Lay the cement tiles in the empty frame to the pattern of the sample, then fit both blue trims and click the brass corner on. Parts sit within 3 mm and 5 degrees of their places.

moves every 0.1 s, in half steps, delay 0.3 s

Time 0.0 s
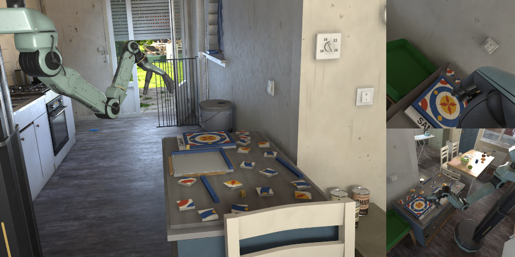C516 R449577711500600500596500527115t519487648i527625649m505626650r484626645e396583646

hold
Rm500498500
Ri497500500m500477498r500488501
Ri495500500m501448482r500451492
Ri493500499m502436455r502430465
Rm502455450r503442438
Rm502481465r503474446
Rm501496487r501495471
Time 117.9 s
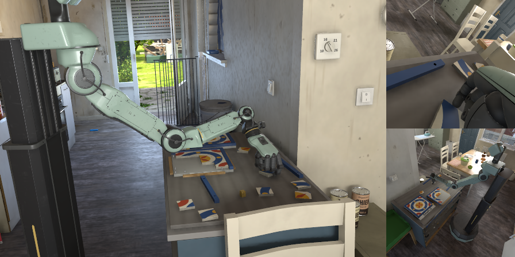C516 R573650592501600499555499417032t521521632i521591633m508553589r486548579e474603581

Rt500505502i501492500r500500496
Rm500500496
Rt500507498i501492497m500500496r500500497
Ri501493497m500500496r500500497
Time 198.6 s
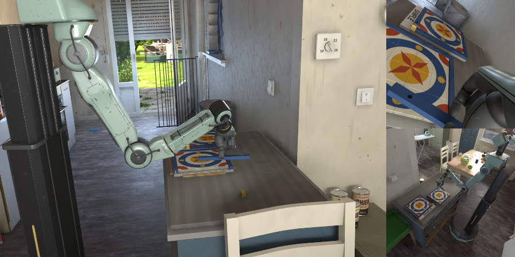C516 R524633601502600500519500598005t522538629i524570631m508554576r486552568e445608557

R455524498501478504500
R477516499
R494508500501496502500
hold
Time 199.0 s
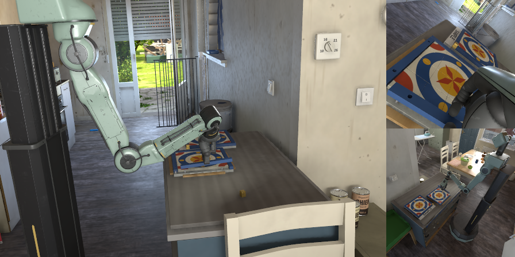C516 R507639600502600500492500600005t522538629i524570631m508554576r486552568e436612556

Rt502507498
hold
R500500500499502503500
hold
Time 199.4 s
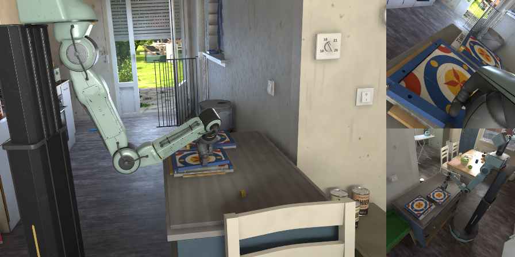C516 R505640599501600500489500599005t522538629i524570631m508554576r486552568e434612556

R500502500497502505500
R498504501498504507500
R498504501498506507500
R499502498497504505500
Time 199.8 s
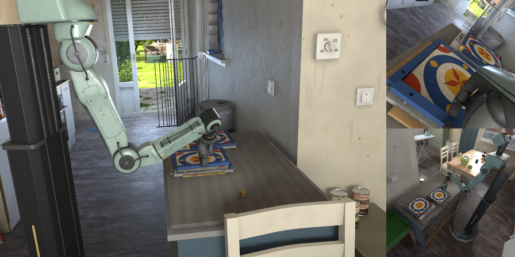C516 R505640599499600500490500599005t523538629i524570631m508554576r486552568e434612556

R499500498
hold
hold
hold
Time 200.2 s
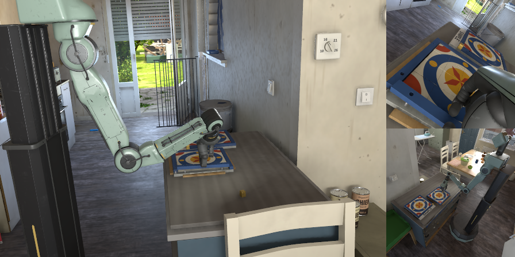C516 R505641599494600498493502600005t523538629i524570631m508554576r486552568e435612556

hold
R500500500498498501500
R501500502496494501500
R501500502496492499500
R500500500496492499500
R500498500
hold
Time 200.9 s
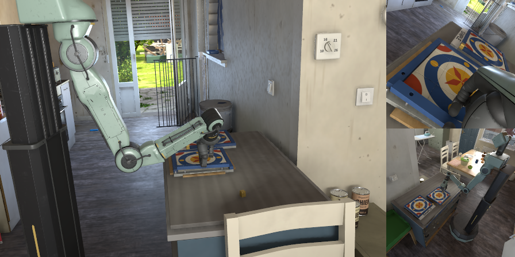C516 R505641599494600496491503600005t523538629i524570631m508554576r486552568e436612556

hold
hold
R500502500499498498500
hold
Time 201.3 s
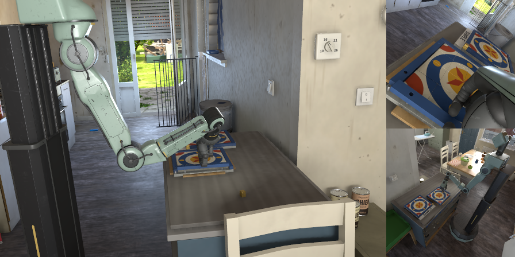C516 R505641599494600494487505599005t523538629i524570631m508554576r486552568e438611557

R500504500
R500504500
R501504502
R501502504
R501502502t500507496
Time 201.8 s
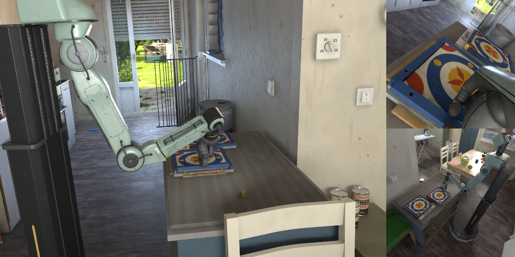C516 R505642599495600494486505599005t523538629i524570631m508554576r486552568e437611557

R500504500
R500506500
R500508500
hold
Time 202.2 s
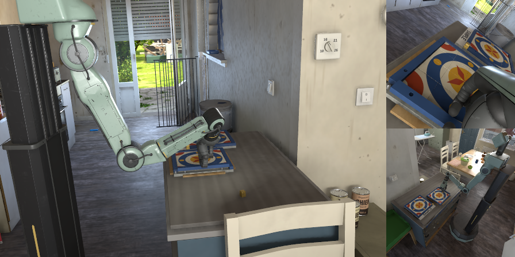C516 R505642600495600494486505599005t523538629i524570631m508554576r486552568e437611557

hold
hold
R500504500
R500508500
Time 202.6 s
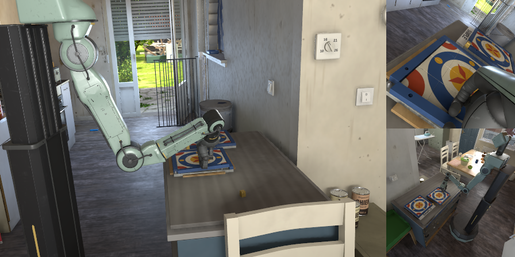C516 R505644600495600494486505599005t523538629i524570631m508554576r486552568e437611557

R500510500
R501510502
hold
R500504500
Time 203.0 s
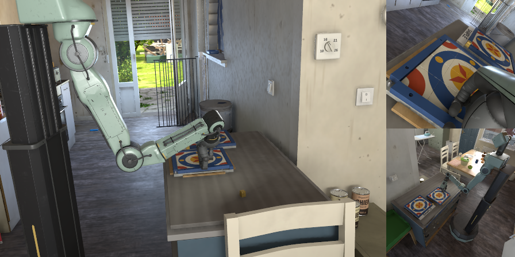C516 R505645600495600494486505599005t523538629i524570631m508554576r486552568e437611557

hold
hold
R500502500t500504498i500497499
R500500500t500501500i500500501
R500498500t500499500i500501500
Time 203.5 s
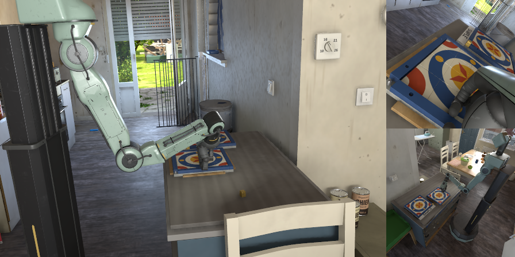C516 R505645600495600494486505599005t523538629i524569630m508554576r486552568e436612557

hold
R500498500t500498500i500502500
R500494500t500496500i499506500m500499505r500498504
R500482500i499507500m500498508r500497507
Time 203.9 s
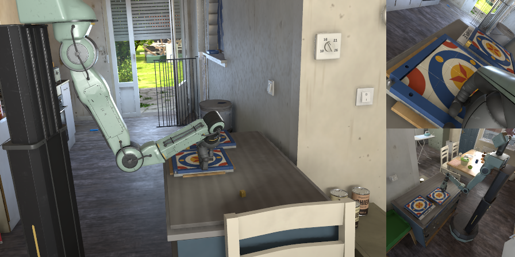C516 R505645600495600494486505599005t523537629i524570630m508554576r486552568e437612557

R501472497t500501500i500503500m500498509r500497508
R507466489503506495500t500501500i500502500m500500507r500499507
R513466475505514490500m500501505r500500505
R528478451506530492500
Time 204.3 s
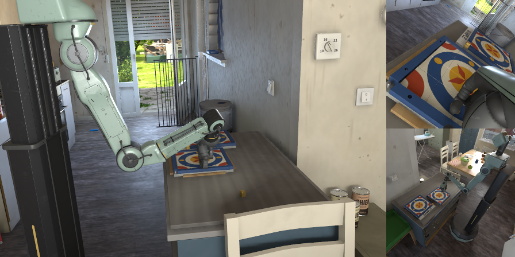C516 R505642600495600494486505599011t523534629i523576630m508552582r487549573e437611557

R543492430505544496500
R555500411504554499500m500500501
R562502400504560499500
R566502397502564499500
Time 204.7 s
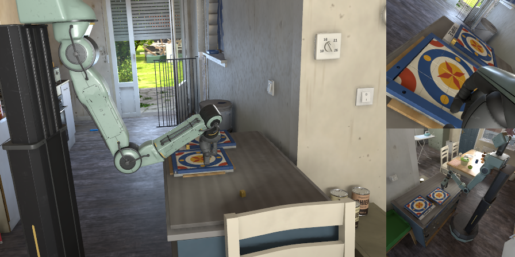C516 R510637592500600498503502600011t523535629i524577630m508552589r486548579e436612555

R566500397499566498500
R566500397497566499500
R564502398497564499500
R559504408497558499500
